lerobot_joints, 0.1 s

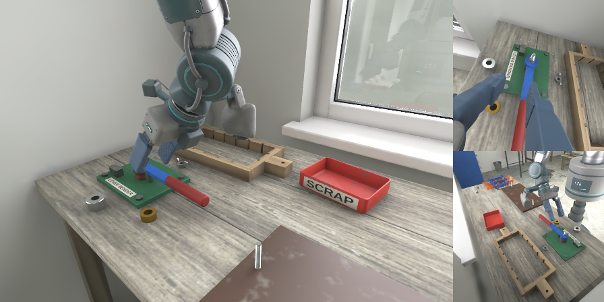R joints 11 53 101 71 42 41, 637 39 96, 26 60 -76, 91 -41 -1, 42. Torso joints 244. Camera 226 -277 333, 84 36 -42, 38 -92 -3
{"j1.pos": 11.3, "j2.pos": 52.8, "j3.pos": 100.5, "j4.pos": 71.0, "j5.pos": 42.2, "j6.pos": 41.3, "grip.pos": 47, "t1.pos": 244.1}

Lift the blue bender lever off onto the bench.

{"j1.pos": 10.8, "j2.pos": 57.5, "j3.pos": 93.8, "j4.pos": 67.7, "j5.pos": 45.0, "j6.pos": 42.2, "grip.pos": 47, "t1.pos": 244.1}
